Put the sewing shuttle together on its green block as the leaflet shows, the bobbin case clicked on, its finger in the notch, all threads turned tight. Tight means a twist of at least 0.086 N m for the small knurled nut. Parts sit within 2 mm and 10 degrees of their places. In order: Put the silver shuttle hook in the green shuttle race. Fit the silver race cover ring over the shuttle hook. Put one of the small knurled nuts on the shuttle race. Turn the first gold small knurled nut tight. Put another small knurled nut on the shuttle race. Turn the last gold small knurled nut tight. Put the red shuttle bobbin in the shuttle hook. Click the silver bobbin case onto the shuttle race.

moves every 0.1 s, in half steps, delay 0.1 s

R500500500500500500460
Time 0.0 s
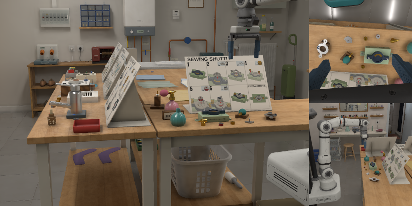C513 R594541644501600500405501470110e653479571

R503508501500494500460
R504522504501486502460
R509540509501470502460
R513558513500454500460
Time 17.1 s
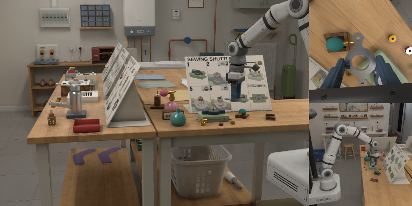C513 R588592668501600500465500406055e633489600

R409514492498436501500
R426518495500448500500
R453518497501464502500
R476516496501478502500
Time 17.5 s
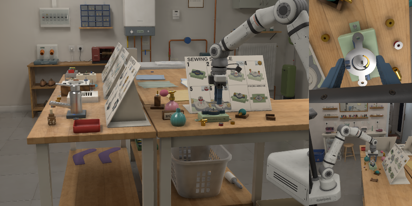C513 R572595666501600499506499400055e625493603

R490510498
R496504500
hold
hold
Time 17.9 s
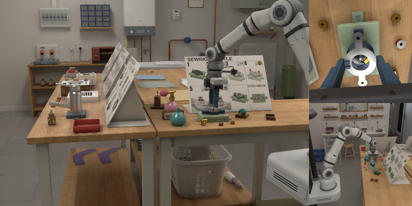C513 R568597666500600500516500401055e623494604

R502508499
R502516499
R500518500
R500518500
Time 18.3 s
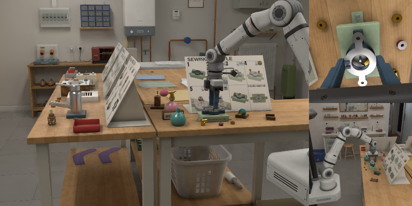C513 R568600666500600500515500401055e622495605

R500516500
R500514500
R500508500
hold
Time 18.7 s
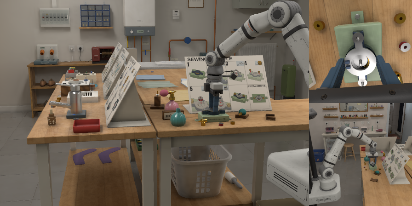C513 R568603666500600500516500401055e621496606

hold
R500500500500500500513
hold
hold
R502500499
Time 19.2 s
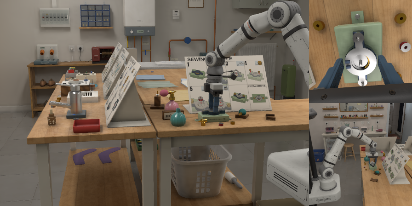C513 R568603666500600500516500401068e621496606

hold
hold
hold
R500484500
R501468497500496500464
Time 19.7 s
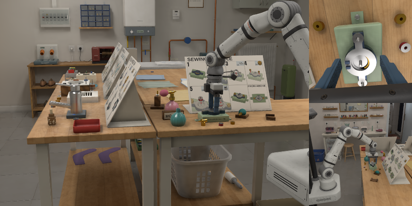C513 R568603666500600500516500401068e622495605

R511454490500478500500
R521450480500458500500
R538462468500440500500
R547480456502428499500
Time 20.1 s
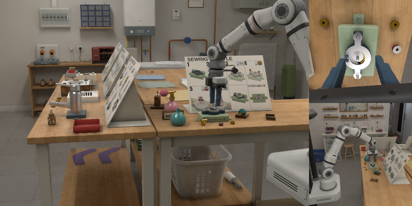C513 R571593663500600500536500407043e627490599

R550496453502422499500
R551506454500422500500
R546524459500422500500
R538538465500424500500
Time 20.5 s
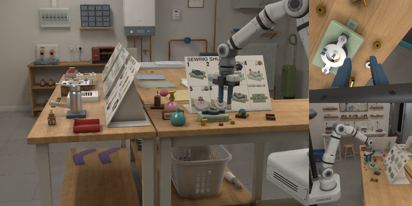C513 R582593653499600500581500441032e635485592

R526550476501430497500
R516552487501440497500
R508542494500456500500
R504526498500474500500
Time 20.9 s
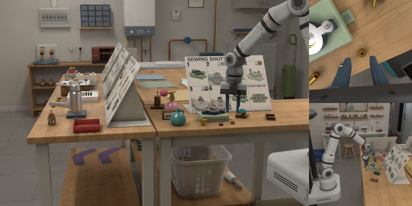C513 R587604649500600500599500485032e634486593

R502514499500488500500
hold
hold
hold
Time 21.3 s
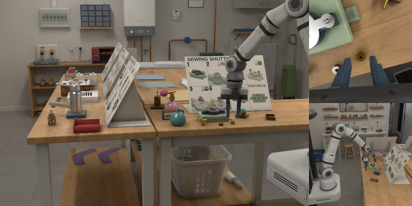C513 R587606649500600500600500494032e633487594

hold
R500514500
R499530498
R499536498
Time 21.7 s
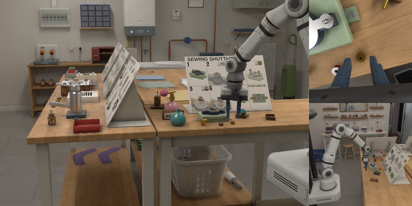C513 R587609648500600500600500494032e632487595

R500530500
R502516499
hold
hold
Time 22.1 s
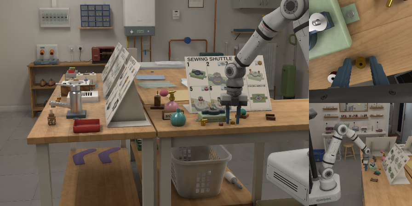C513 R587613648500600500600500494032e630489597

R500500500500500500468
hold
hold
hold
hold
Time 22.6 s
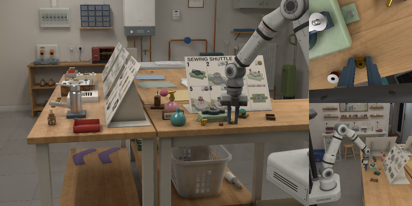C513 R587613648500600500600500494017e630489597

hold
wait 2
R500484500500496500500
R501468502500492500500
R497448508500482500500
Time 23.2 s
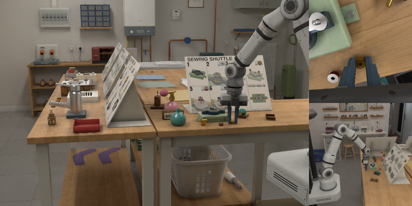C513 R587611648500600500600500496016e632488596

R492434520500470500500
R481434543500460500500
R472444565500454500500
R467466573500456500500
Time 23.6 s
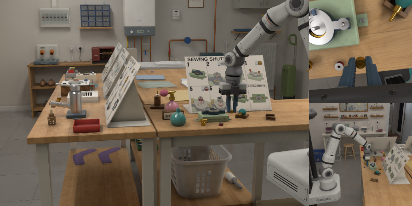C513 R585598655500600500598500519016e633487596

R471486564500466500500
R481500543502478499500
R490508525502486499500
R495508512
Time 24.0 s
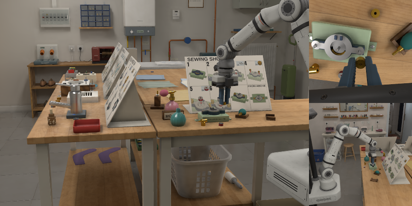C513 R580596667500600500591500541016e629491602

hold
hold
hold
R500510500
R500518500
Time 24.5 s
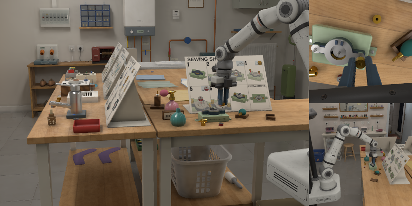C513 R579597668500600500591500542016e628492603

R500520500
R499516498
R500512500
hold
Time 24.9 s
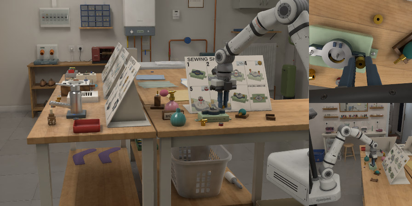C513 R579601668500600500591500542016e627493604

hold
R500502500500548500500
R500502500500596500500
R500502500500618500500
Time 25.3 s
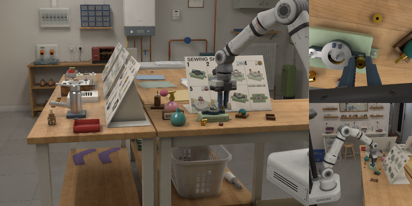C513 R579601668500600500598500520016e627493604

R500502500498620501500
R498502501499620503500
R498502501500622500500
R498502501500622500500
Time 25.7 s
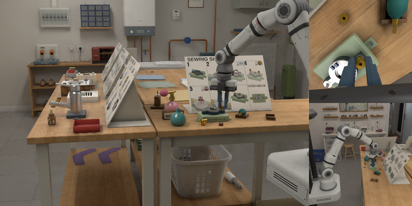C513 R579601668500600500578500438016e627493604

R498502501499620503500
R498502501499620503500
R498502501498622501500
R498502501498622501500
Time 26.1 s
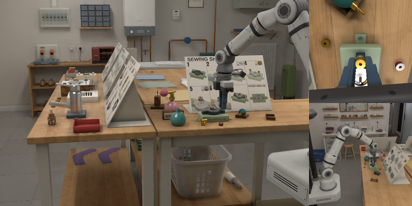C513 R579601668500600500513500401016e627492604

R498502501500620500500
R498502501500620500500
R498502501499620503500
R498502501499622503500
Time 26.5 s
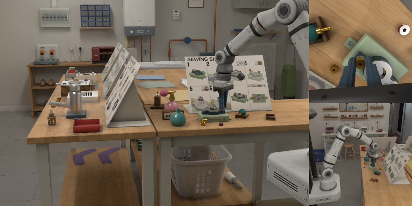C513 R579601668500600500424500435016e627493604

R498502501498622501500
R498502501498620501500
R498502501499620503500
R498502501501622502500
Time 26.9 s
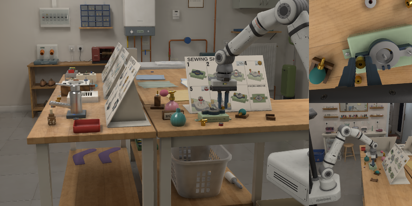C513 R579601667500600500401500517016e627493604

R498502501499622503500
R498502501499620503500
R498502501498620501500
R500502500500620500500
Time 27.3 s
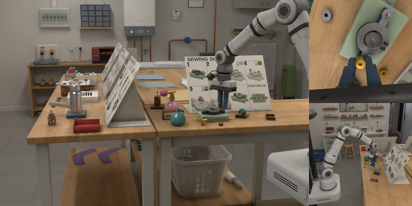C513 R579601668500600500451500587016e627493604

R500502500500622500500
R500502500500622500500
R500502500500612500510
R500502500501572502500
